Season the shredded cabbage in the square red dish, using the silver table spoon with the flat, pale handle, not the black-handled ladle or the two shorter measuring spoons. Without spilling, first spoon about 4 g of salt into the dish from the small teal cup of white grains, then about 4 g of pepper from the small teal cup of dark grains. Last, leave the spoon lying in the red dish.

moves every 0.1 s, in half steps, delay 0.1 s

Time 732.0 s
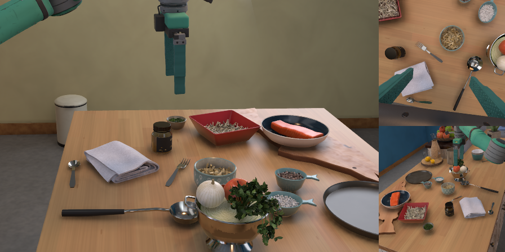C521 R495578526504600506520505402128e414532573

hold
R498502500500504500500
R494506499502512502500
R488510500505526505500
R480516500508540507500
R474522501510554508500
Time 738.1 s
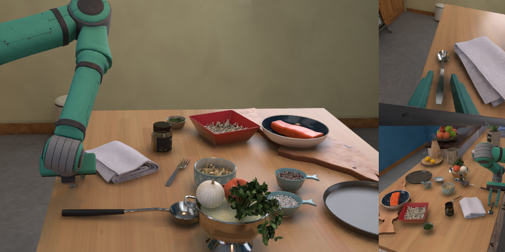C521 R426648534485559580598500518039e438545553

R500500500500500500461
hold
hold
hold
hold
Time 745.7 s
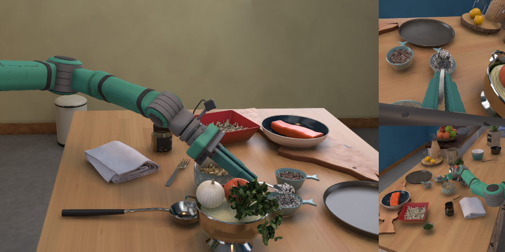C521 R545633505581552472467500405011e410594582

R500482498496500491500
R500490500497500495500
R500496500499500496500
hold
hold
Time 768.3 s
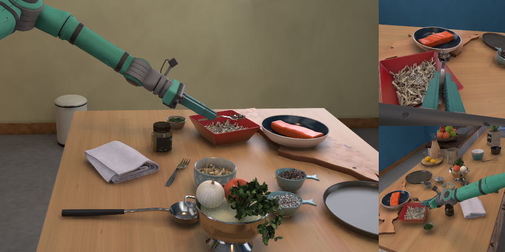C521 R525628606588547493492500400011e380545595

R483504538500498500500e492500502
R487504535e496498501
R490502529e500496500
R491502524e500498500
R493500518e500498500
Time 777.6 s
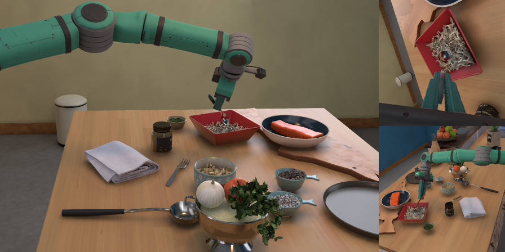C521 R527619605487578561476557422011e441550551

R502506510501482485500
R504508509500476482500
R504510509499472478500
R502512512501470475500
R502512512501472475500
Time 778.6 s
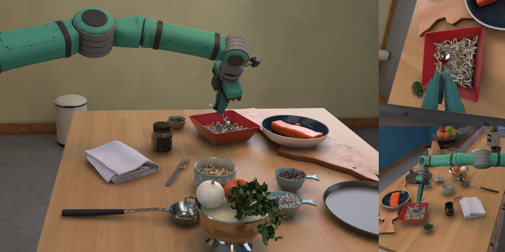C521 R529624610493582556536555425011e440554553

R507512513501476473500
R506512511503478473500
R506512511503478473500
R506514511502478471500
R507514513502478471500
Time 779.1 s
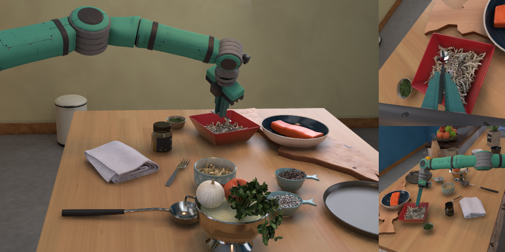C521 R531628613502582557567542438011e435554560

R506514511504478471500
R507516505506480470500
R505518503510482469500
R504520499512482469500
R504520497512484469500
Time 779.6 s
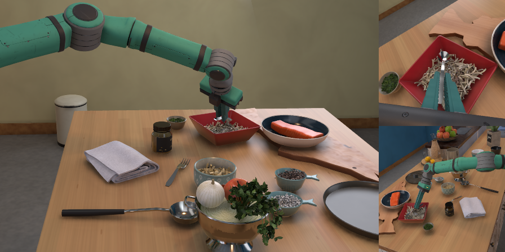C521 R532632615512577563584526453011e431552564

R505520495512486471500
R503522495514486470500e494514509
R503522495514488470500e493526514
R502522498513490475500e496528511
R504520497512494481500
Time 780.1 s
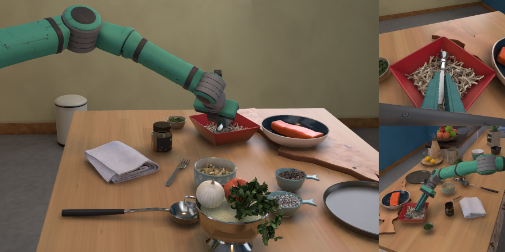C521 R533639614523563574594504467011e428556568

R504518497510496488500
R502516498507498494500
R500512500
R500508502502500500500
R498504502
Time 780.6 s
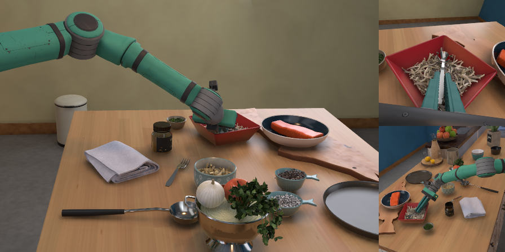C521 R534642613525557578595501469011e430559568

hold
hold
R500500500
hold
hold
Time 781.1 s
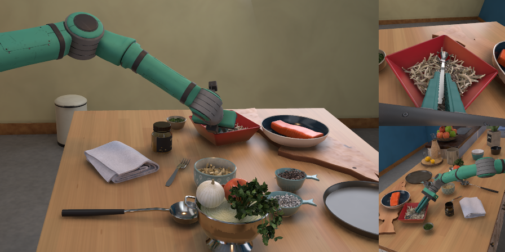C521 R534642613525557578595501469011e429559568

R500500500500500500521
hold
hold
hold
R500498500
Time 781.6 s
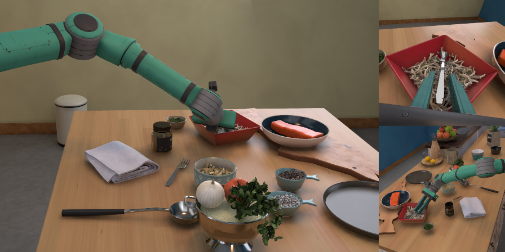C521 R534643613525557578595501469032e429559568

R499492496
R498482492
R495468487
R492454479498500500514
R490438469492500502500
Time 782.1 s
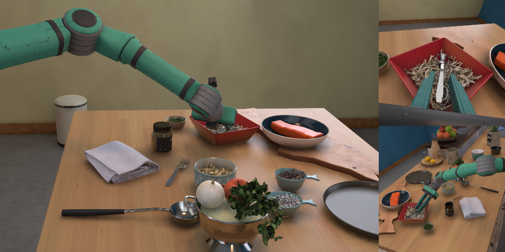C521 R533638611525557578595500469037e429556568

R488426464487500505540
R487418458483500508540
R484418454479500508540
R487424456479500506540
R486436464481498506534e485454495
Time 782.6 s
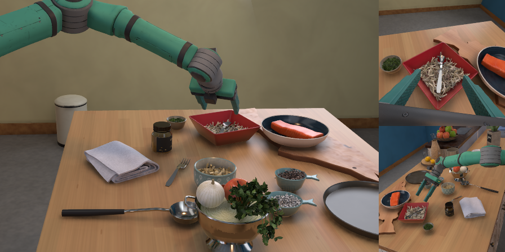C521 R530618601523568570595501468109e423542569

R492456473487500505500
R494472483491500504500
hold
R500496498
hold
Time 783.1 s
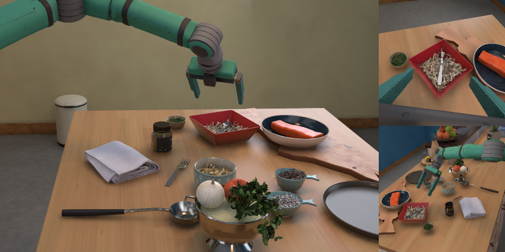C521 R528609595520575563595501469128e420534569

hold
hold
hold
hold
hold
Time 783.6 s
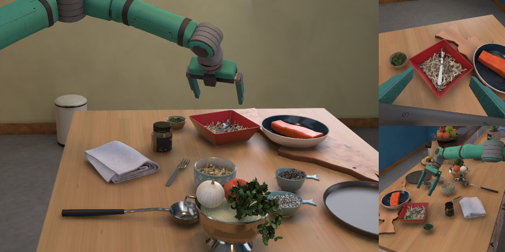C521 R528609595520575563595501469128e421534569

hold
hold
hold
hold
hold
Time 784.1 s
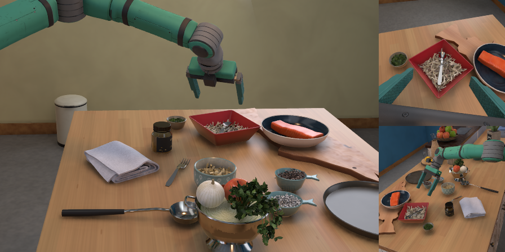C521 R528609595520575563595501469128e421534569

done
